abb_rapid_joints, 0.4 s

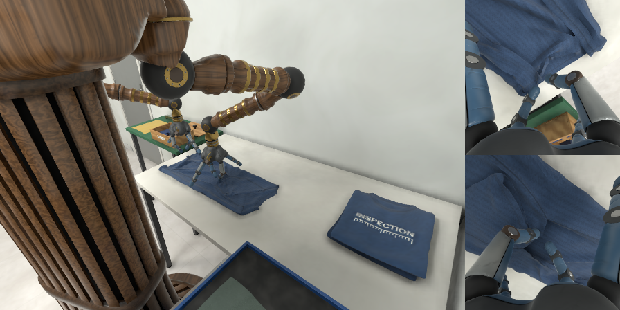R joints 40 80 -125 117 64 -66 34, 495 -141 44, -2 -2 -100, 61 79 -3, 23, tips 0 -22 179, 146 0 158, 0 21 179, -146 0 157. L joints 37 79 -110 94 76 -71 40, 677 149 93, 0 0 -100, -93 37 0, 22, tips 0 21 179, 145 0 159, 0 -20 179, -143 0 160. Torso joints 445. Base. Camera -422 -579 694, 83 31 -47, 31 -95 -8
T_ROB_R: MoveAbsJ [40.0,80.2,-125.4,117.2,63.7,-66.0,34.0], vmax, fine, tool0;
T_ROB_R: g_MoveTo 23.2;
T_ROB_R: Set_thumb [0.0,-21.6,178.8];
T_ROB_R: Set_index [145.9,0.0,157.6];
T_ROB_R: Set_middle [-0.4,21.2,178.6];
T_ROB_R: Set_ring [-146.2,0.0,157.3];
T_ROB_L: MoveAbsJ [36.9,78.8,-110.3,94.4,76.3,-70.7,40.1], vmax, fine, tool0;
T_ROB_L: g_MoveTo 21.6;
T_ROB_L: Set_thumb [0.0,20.8,178.9];
T_ROB_L: Set_index [145.0,0.0,158.6];
T_ROB_L: Set_middle [0.3,-20.5,178.9];
T_ROB_L: Set_ring [-143.4,0.0,160.0];
Set_torso [444.7];
Set_base [0.0,0.0,0.0];

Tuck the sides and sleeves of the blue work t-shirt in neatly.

T_ROB_R: MoveAbsJ [40.0,78.2,-126.1,115.6,62.3,-65.8,35.8], vmax, fine, tool0;
T_ROB_R: g_MoveTo 23.8;
T_ROB_R: Set_thumb [0.0,-21.4,178.7];
T_ROB_R: Set_index [146.0,0.0,157.5];
T_ROB_R: Set_middle [-0.4,21.5,178.7];
T_ROB_R: Set_ring [-146.5,0.0,156.9];
T_ROB_L: g_MoveTo 21.5;
T_ROB_L: Set_index [146.2,0.0,157.7];
T_ROB_L: Set_middle [0.3,-20.3,178.9];
T_ROB_L: Set_ring [-146.0,0.0,157.5];
